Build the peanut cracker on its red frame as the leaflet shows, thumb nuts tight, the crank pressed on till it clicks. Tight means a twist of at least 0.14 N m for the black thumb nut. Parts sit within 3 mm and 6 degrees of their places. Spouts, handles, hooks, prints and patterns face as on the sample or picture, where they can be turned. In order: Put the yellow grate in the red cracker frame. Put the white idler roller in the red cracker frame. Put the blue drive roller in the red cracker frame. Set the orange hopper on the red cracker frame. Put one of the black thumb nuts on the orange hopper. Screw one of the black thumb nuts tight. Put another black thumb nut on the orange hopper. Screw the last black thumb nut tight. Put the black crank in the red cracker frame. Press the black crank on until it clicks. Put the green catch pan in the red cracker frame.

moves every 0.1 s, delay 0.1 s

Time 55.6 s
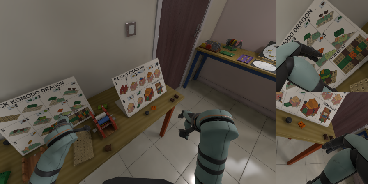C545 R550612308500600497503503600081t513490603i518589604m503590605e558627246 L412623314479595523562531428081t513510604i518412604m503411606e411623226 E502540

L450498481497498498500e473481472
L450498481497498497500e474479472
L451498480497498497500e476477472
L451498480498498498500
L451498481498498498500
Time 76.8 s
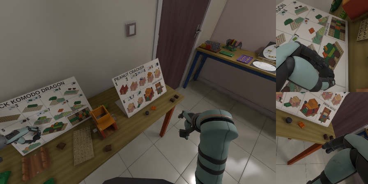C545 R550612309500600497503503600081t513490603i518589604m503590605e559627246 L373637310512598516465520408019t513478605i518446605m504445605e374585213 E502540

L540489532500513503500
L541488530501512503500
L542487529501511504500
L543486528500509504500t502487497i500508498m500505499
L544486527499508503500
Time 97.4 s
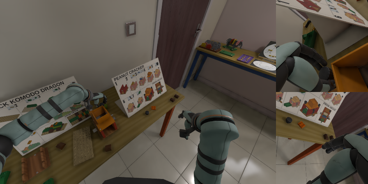C545 R550611308500600497503503600081t513490603i518589604m503590605e557627246 L443632355500600500448500414027t513481604i518441605m504441605e388588275 E502540

L500499499500499500500t500496500i500504500m500505500
Lt500496500i500504500m500505500
L501498499t500501500i500504500m500501500
Lt501495499m500503499
Lt502482494i500509497m500507497
Lt503471489i499516494m500510496
Lt503472489i499516494m500510496
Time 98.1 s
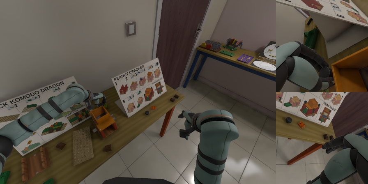C545 R550611308500600497503503600081t513490603i518589604m503590605e557627246 L443632355500600500449500414019t513477604i518445605m503445605e388588275 E502540

L500498499500502500500t502480493i499512496m501508497
L500498499500510500500i500512496
L500498499500520500500t501480493
L500498499500531500500
L500499499500538500500
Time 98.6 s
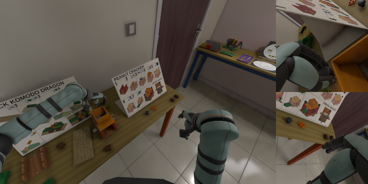C545 R550611308500600497503503600081t513490603i518589604m503590605e557627246 L443632355500600500431500427018t515475604i518445605m503445605e388587276 E502540

L500498499500540501500t497479492i499513495
L501498499500541501500t496477490i499515494m500509496
L501498499500542500500t496475489i499517493m501510496
L500498499500541500500t495473488i500518493m501510496
L500498499500535500500t493474488i500518493
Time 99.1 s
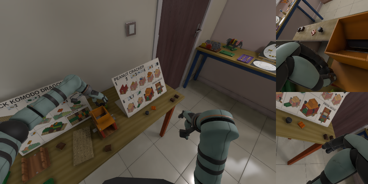C545 R550611308500600497503503600081t513490603i518589604m503590605e557627246 L442632354500600500400500495015t520474603i517446605m503446605e396585286 E502540

L500497499501526500500t491475489
L501497500501515501500t490477489i498515494m501511495
Lt496476489m501510496
hold
hold
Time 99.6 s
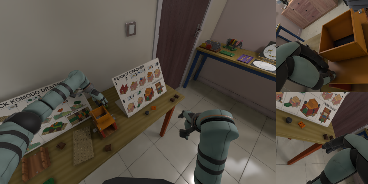C545 R550611308500600497503503600081t513490603i518589604m503590605e557627246 L442632354501600501404501527011t522470603i517449604m503446605e404582293 E502540

Lt497479490i500514494
Lt496487494i500509496m501506497
Lt494502500i500498500m500498499
Lt490513502i500491501m500493500
L500498501t489515503i500490502m500493501
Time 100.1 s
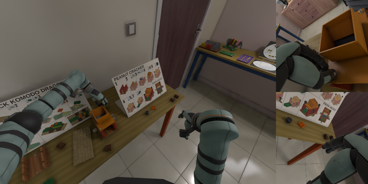C545 R550611308500600497503503600081t513490603i518589604m503590605e557627246 L442632354501600501404500527015t523472602i518445604m503443604e404582293 E502540

Lt490515502i500492501m500494501
Lt491509500i500497500m500498500
Lt497502500
L500498498500498500500t500498500
L500498498500490500500
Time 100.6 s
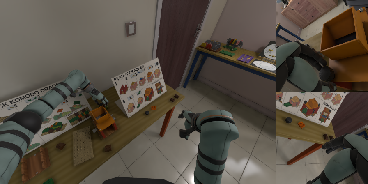C545 R550611308500600497503503600081t513490603i518589604m503590605e557627246 L442632354500600500404500527035t511486604i518438605m503439605e404582293 E502540

L501498498500480500500
L501498499500469500500
L501499499500462500500
L501498499500460500500
L501498499500459500500e482505478
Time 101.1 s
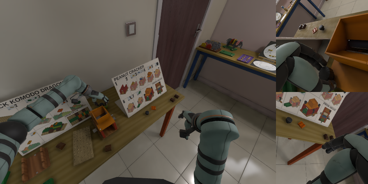C545 R550611308500600497503503600081t513490603i518589604m503590605e557627246 L443632354499600500403499475032t512483605i518438605m503439605e395585285 E502540

L501499499500459499500
L502499499501461499500
L502498499501467500500
L501498500500474500500t500497500i500502500m500502500
L501498500500485500500t500495500i500504500m500504500
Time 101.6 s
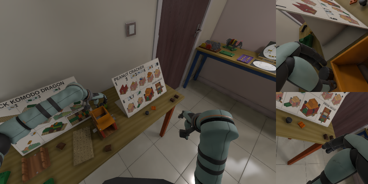C545 R550612308500600497503503600081t513490603i518589604m503590605e558627246 L443632355500600500445500417031t512483605i518439605m503439605e387586276 E502540

Lt500495500m500504500
L500499499500499500500t500495500i500504500m500504500
Lt500498500i500504500m500504500
Lt500501500i500504500m500504500
L501498499t500498499i500499500m500499500
Lt501486496i500506498m500503498
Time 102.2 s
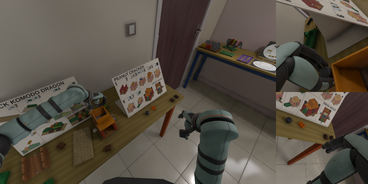C545 R550612308500600497503503600081t513490603i518589604m503590605e558627246 L443632355500600500449500414022t513479605i518444605m503444605e387586276 E502540

Lt502474491i499514495m500507497
Lt503469487i499519493m500510496
L501498500501502500500t502473489i499516494
L500498500500510500500t503472487i499518493m501510496
L500498500500521500500t503471487
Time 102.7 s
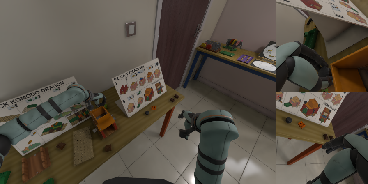C545 R550611308500600497503503600081t513490603i518589604m503590605e558627246 L443632355500600500446500416018t513475604i517446604m503445604e387586276 E502540

L500498500500531500500
L500498499500538500500t500472487
L500498499500541500500t497473488e516502517
L501498498500541500500
L500498499501541500500t491475489i502519493
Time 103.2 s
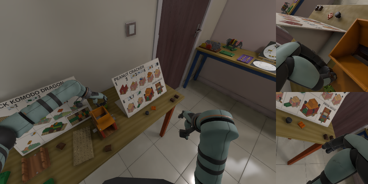C545 R550611308500600497503503600081t513490603i518589604m503590605e557627246 L443632354500600500407500464015t521473603i515445604m503446604e393585283 E502540

L500497500501541500500
L499497500500535501500t489477489m501509496
L500497502500526501500t489479490i499513495m501510496
L500497503500515501500
Lt496477489i498513495m501511497
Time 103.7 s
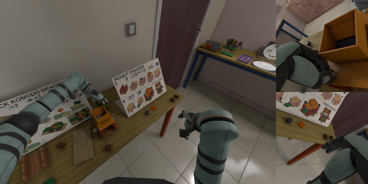C545 R550611308500600497503503600081t513490603i518589604m503590605e557627247 L442632354501600500403500523006t521467602i519452603m503446604e403583293 E502540

hold
hold
Lt496482490i500514494m500511496
Lt495498498i500508496m500506497
Lt492515505i500496500m500497499
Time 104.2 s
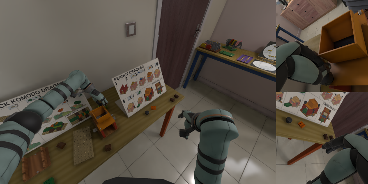C545 R550611309500600497503503600081t513490603i518589604m503590605e557627247 L443632354500600500404500528000t523455597i517452604m503448605e404582295 E502540

Lt491527507i499488501m500491500
Lt490530508i500487502m500490501
Lt485534507m500493501
Lt483537506i500496500
Lt481539505
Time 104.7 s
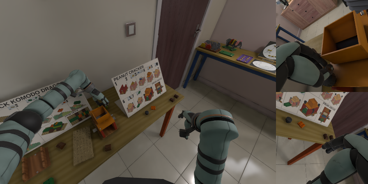C545 R549611309500600497503503600081t513490603i518589604m503590605e557627247 L443631355500600500404500528012t525463599i518438605m503438605e403582295 E502540

Lt479538502
L498503503t485520499
Lt501493500m500501500
Lt507484501
Lt507485501
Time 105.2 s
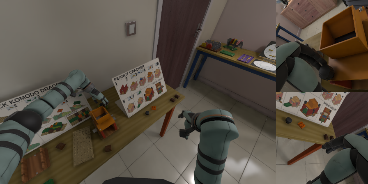C545 R550611308500600497503503600081t513490603i518589604m503590605e557627245 L442632354500600500404500527047t505498603i518438605m503438605e405582293 E502540

hold
hold
Lt501498500
L501499500500498500500
L501498499500489500500
